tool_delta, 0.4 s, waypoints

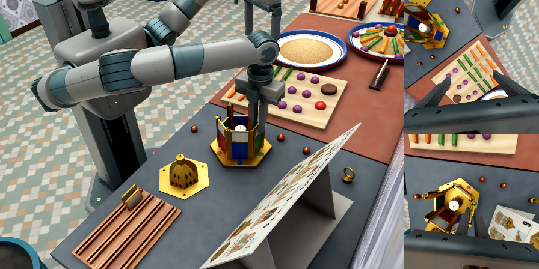R 112 676 766, 0 100 0, 81 1 -59, 14. L 156 553 1077, 0 100 0, -48 0 88, 128. Base. Camera 794, -5 67 74, 100 8 0

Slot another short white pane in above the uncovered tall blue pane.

R488493428500500500500 L500500500 B500500500
